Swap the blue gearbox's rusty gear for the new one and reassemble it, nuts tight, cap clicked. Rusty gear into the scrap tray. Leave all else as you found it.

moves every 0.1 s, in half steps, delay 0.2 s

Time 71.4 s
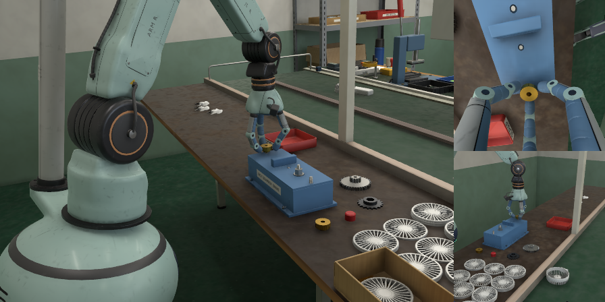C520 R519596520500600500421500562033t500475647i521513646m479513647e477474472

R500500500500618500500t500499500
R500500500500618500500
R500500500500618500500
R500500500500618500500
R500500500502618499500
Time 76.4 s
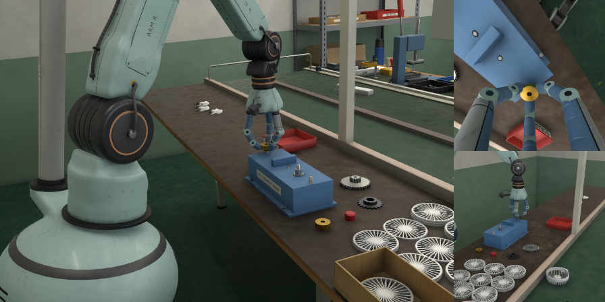C520 R519596520500600500437500577023t500480647i517510646m483510646e476474472

R500480500500502500500i483487490
R504474505500512500500
R510474514500524500500
R522484527500548500500t500514494i486489492m515489491
R531496537500572500500t500516493i484488491m516487490
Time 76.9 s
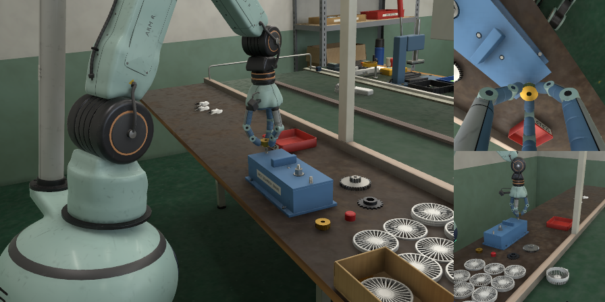C520 R520591521500600500442500581022t500480647i517510646m484509646e475473471

R535506542500582500500t500517492i484488490m517487489
R535510544500584500500
R533518545500584500500
R533528543500584500500
R535538542502582499500
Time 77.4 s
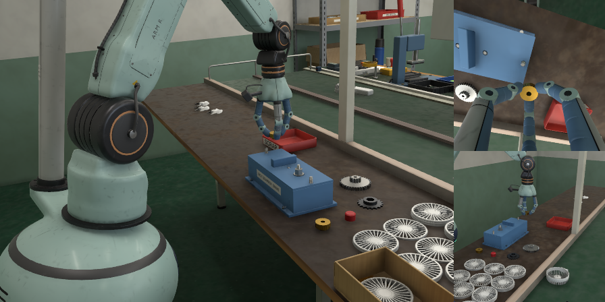C520 R529592533500600499514501599022t500480647i517510646m484509646e482480479

R532548541501580498500
R528560534501568498500
R522568527502556499500
R513558517502534499500
R506544507
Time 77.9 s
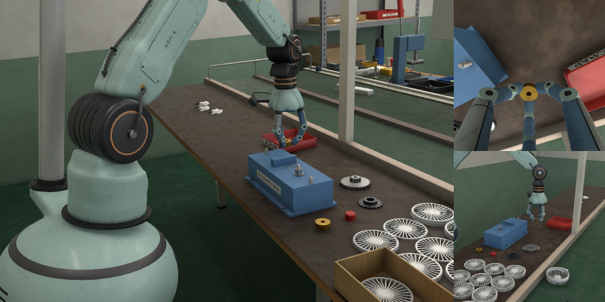C520 R536605542500600499570500572022t500480647i517510646m484509646e491492490

R501528502
R500518500
R500510500500500500500
hold
hold
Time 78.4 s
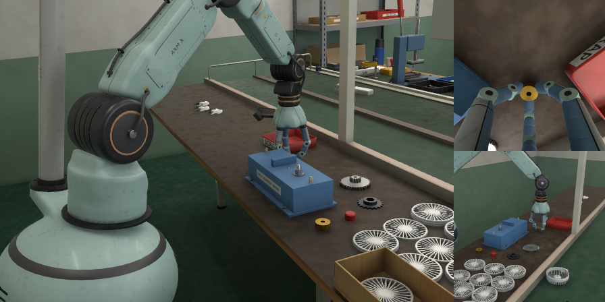C520 R538614544500600500577500564022t500480647i517510646m484509646e493496493

hold
Rt500509496i492493496m509493495
Rt500501500i499500500m501500500
Rt500498500i502501500m498501500
Rt500496500i503502500m496502500
Rt500494499i505503499m495503499
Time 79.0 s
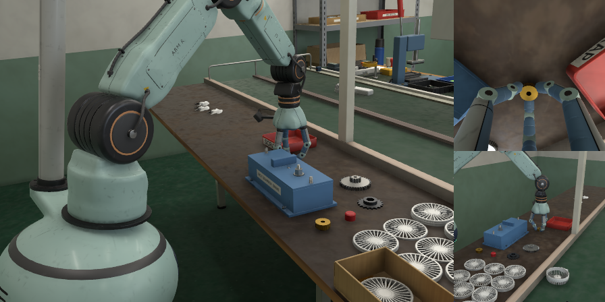C520 R538614544500600500577500564027t500478647i518511647m482510647e493496493

Ri505503500m495503500
Ri503502500
Rt500499500
R500492500t500501500
R500476500t500501500
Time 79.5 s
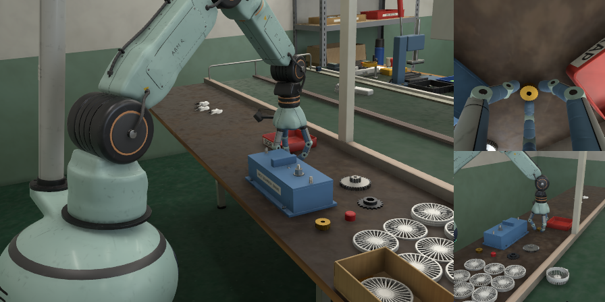C520 R538614544500600500577500564037t500473647i523513646m477513646e493496493

R498454494500506500500t500498500i503501500m498501500
R496434487500514500500
R494430472500528500500i502501500
R492436457500544500500
R490452443498560501500
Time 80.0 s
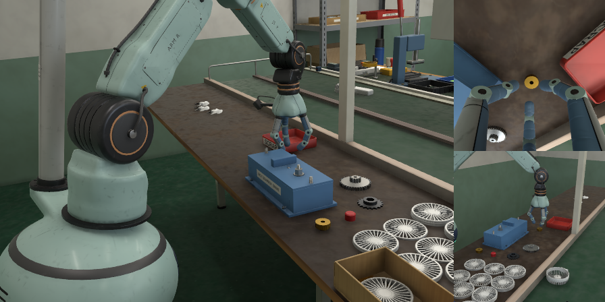C520 R537600539500600500586499551041t500471647i525514646m475514646e489488487

R489466437498574501500
R487476433500582500500
R486478427500586500500
R485478423501586502500
R485480423499588502500
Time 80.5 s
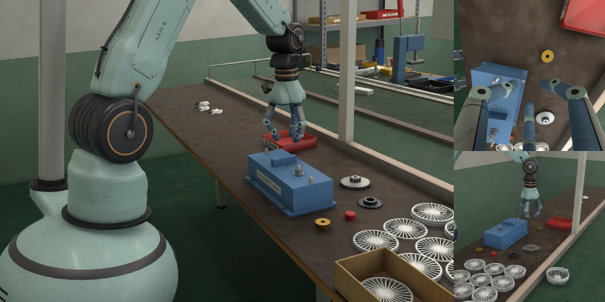C520 R533591521501600501598500481042t500471647i525514646m475514646e482477474

R485480423498590501500
R487480425498588501500
R487484431498584501500
R487490439498580501500
R491502455500560500500
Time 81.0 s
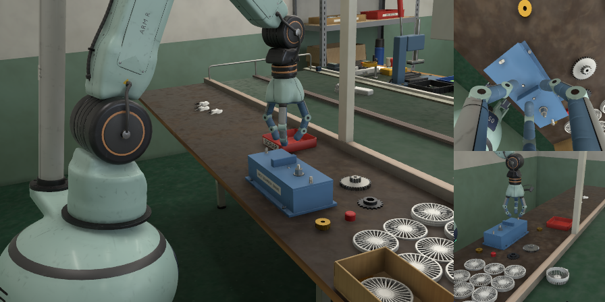C520 R530586501500600500553500415042t500471647i525515646m475514646e473470463

R496518472500528500500
R498520486498506501500
R499510496
hold
hold
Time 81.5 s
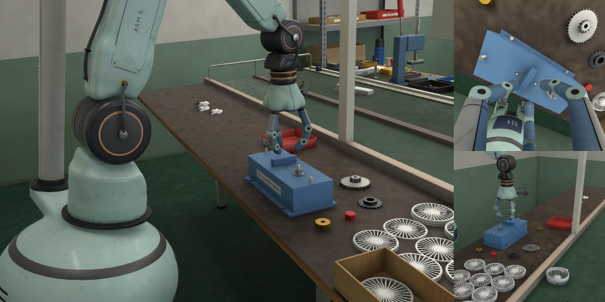C520 R529589495500600500535500406042t500471647i525514646m475514646e472469461

hold
R500522500
R500542500
R502542501
R502532499
R500518500
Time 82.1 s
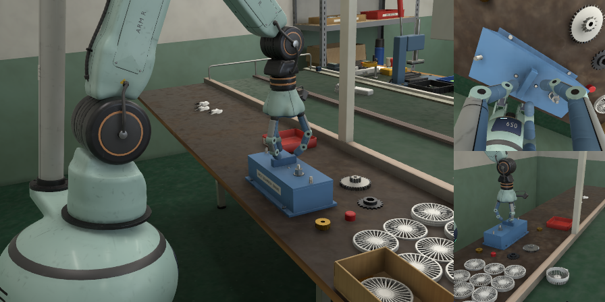C520 R529595495500600500536500407042t500471647i525514646m475514646e476471463

hold
hold
Rt500505500i496498500m504498500
hold
Rt500505500i496498500
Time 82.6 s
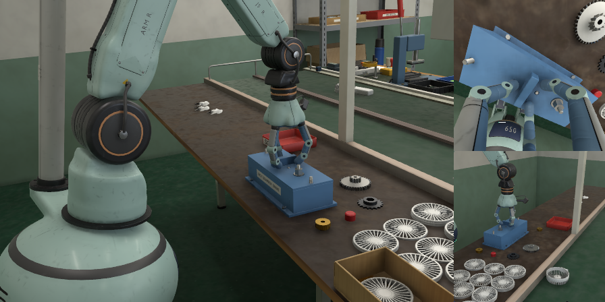C520 R529598496500600500536500407038t500473647i524514646m476513646e477472464

Rt500505500i496498500m504498500
Rt500505500i496498500m504498500
Rt500505500i496498500m504498500
Rt500500499i496497500m504498500
Rt500499500i496497500m504498500
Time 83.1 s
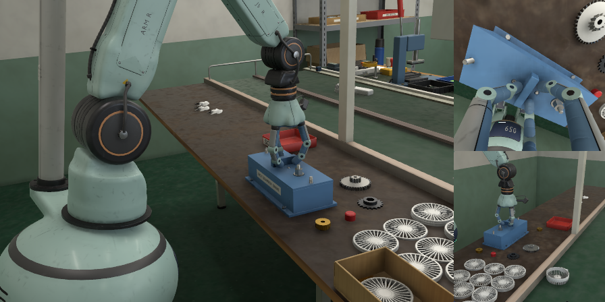C520 R529598496500600500536500407025t500480647i518511646m482511646e477472464

Ri496497500m504498500
Ri496498500m504497500
Ri496498500m504497500
Ri496498500m504497500
Ri496497500m504498500
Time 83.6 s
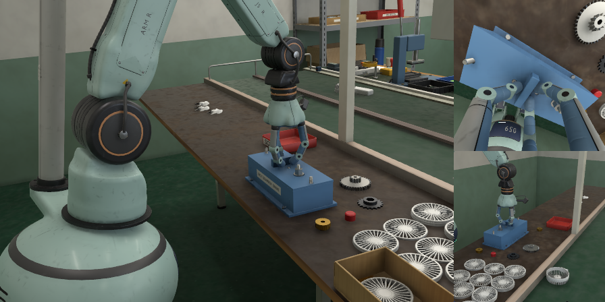C520 R529598496500600500536500407018t500478647i513508647m487507647e477472464

Ri495497500m501500500
Ri495497500
Ri495496500
Ri494496499m499500500
Rt500511495i487491491m513492492
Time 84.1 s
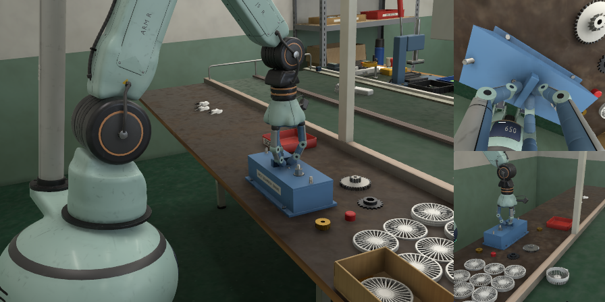C520 R529598496500600500536500407014t500478647i508506648m489507647e477472464

Rt500522489i476485479m525485482
Rt500529484i471481470m531482473
Ri472482472m528483475
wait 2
R500496500
R500492500
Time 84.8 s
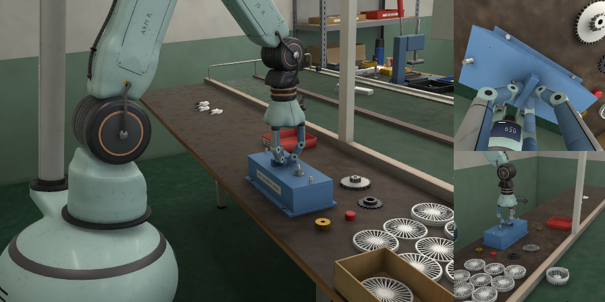C520 R529598496500600500536500407006t500481646i503504645m494504644e477472464

R500486500t500526485
R499482498
R499478498
R500472500
R500466500
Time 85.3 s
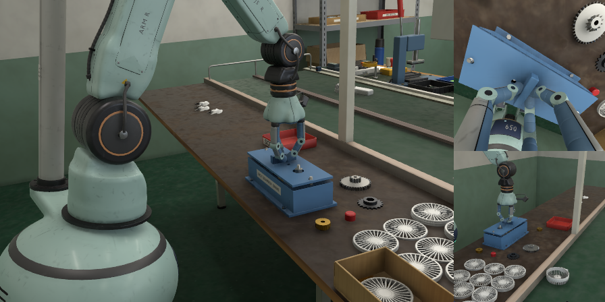C520 R529595495500600500536500407006t500481646i503504645m494504644e475471463

R499464502
R494466516
R488470532
R482482553
R476492569
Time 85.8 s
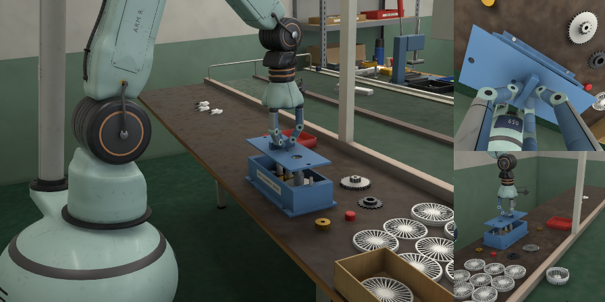C520 R527586499500600500536500407006t500481646i503504645m494504644e471469461

R472498576
R472500578
R472500576
R472500576
R470500579
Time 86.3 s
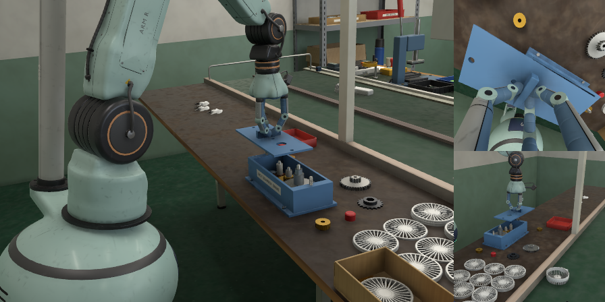C520 R520586519500600499536499407006t500481646i503504645m494504644e472471468

R472500578
R472500576
R472500576
R472500578
R472502578
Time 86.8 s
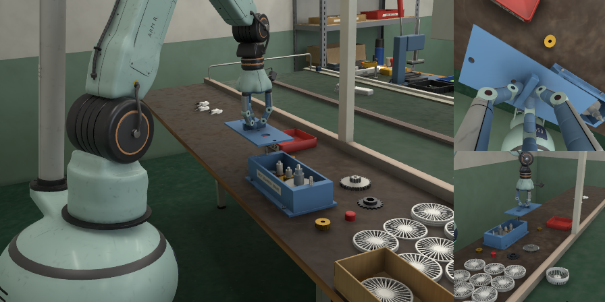C520 R511586542500600499536499407006t500481646i503504645m494504644e474476478

R473504576
R476508569
R480520549
R489536528
R497548511
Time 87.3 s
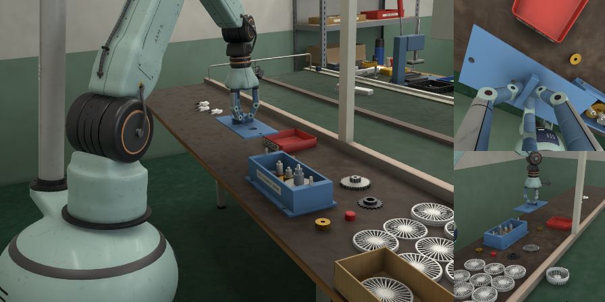C520 R505589559500600499536499407006t500481646i503504645m493504644e475483490

R499556502
R499562498
R499562498
R500556500
R499546498
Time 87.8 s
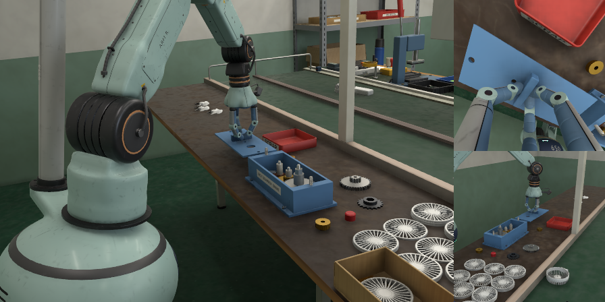C520 R505607561500600500536500407006t500481646i503504645m493504644e478489497

R499532498
R500520500
hold
R500500500
hold
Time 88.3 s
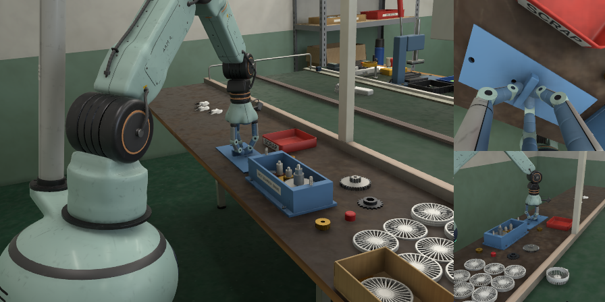C520 R505614561500600500536500407006t500481646i503504645m493504644e479493500

hold
R500500500t500514494i485490489m515491490
Rt500501500i499500500m501500500
Rt500498500i502501500m498501500
Rt500496500i503502500m497502500
Rt500490499i514507499m488506500
Rt500486500i520509500m486507501
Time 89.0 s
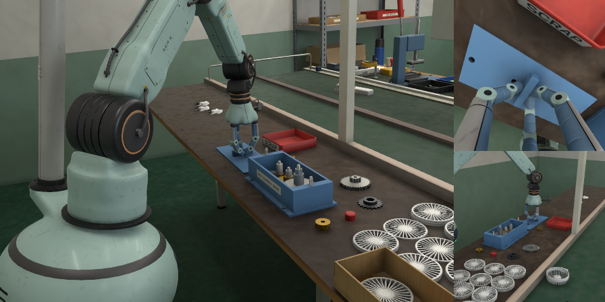C520 R505613560500600500536500407013t500477646i506507646m491507645e479493500

Rt500492500m487507501
Rt500500501i510504501
Rt500505500m496502501
hold
R500496500
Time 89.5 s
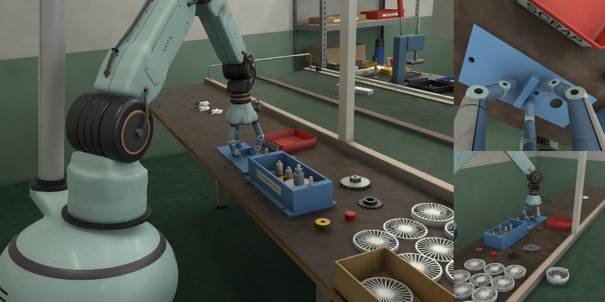C520 R505614561500600500536500407041t500469647i524514646m477514646e479493500

R500488500m499500500
R500480500
R500472500
R504466491500496500500t500502499i497498499m503498499
R509460479500486500500t500511496i486491494m514492494
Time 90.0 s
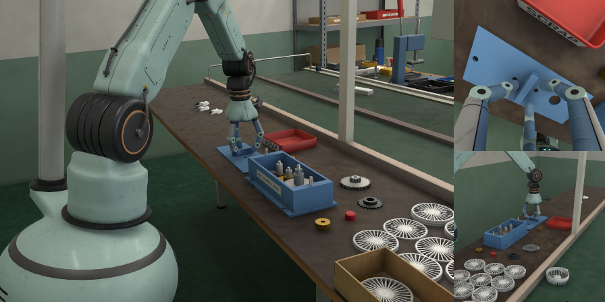C520 R505610560500600500536500407041t500471646i524515647m476514646e479491499

R515458456500470500500t500504499i495497498m505497498
R523456435500452500500t500512496i485491493m515492493
R530456421500438500500t500498502i501501502m499501502
R532458414498434501500t500509497i489493495m511494495
R532462412498434501500t500494503i509505505m491505505
